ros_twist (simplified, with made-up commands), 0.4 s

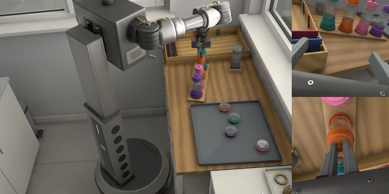R 533 -171 175, 0 0 -100, -69 72 0, 11. L 447 123 113, 38 -91 -17, -92 -39 0, 110. Base. Camera -691 -1180 1305, 45 59 -68, 74 -67 -9

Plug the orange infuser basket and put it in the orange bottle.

right_twist: {linear: {x: 0.000, y: 0.001, z: -0.001}, angular: {x: 0.00, y: 0.00, z: 0.00}}
right_gripper: {position: 0.028}
left_twist: {linear: {x: 0.000, y: 0.000, z: 0.000}, angular: {x: 0.00, y: 0.00, z: 0.00}}
left_gripper: {position: 0.076}
cmd_vel: {linear: {x: 0.000, y: 0.000}, angular: {z: 0.000}}
